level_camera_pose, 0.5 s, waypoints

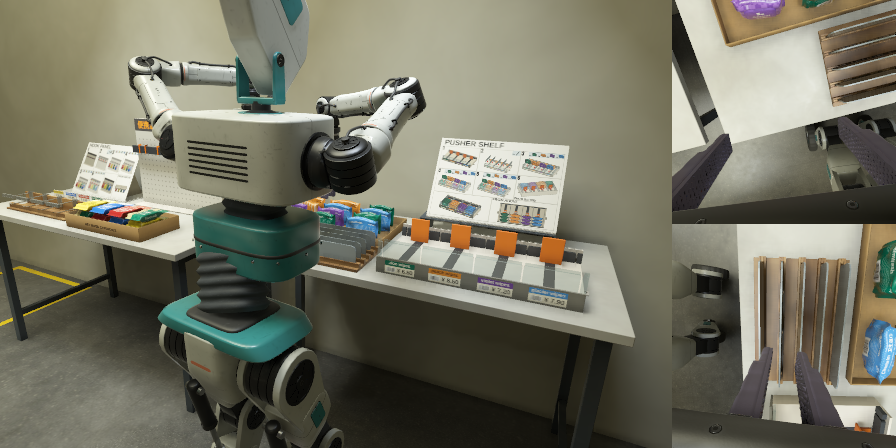R -20 318 1329, 0 100 0, 55 0 84, 28. L -266 240 1441, 0 100 0, 84 0 -54, 128. Base. Camera 531, 0 30 95, 100 -2 0
R495579582500600500555500584028 L433560610500600500584500446128 B500500500

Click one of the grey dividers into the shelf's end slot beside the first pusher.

L434560610500600500584500446128 B607507569
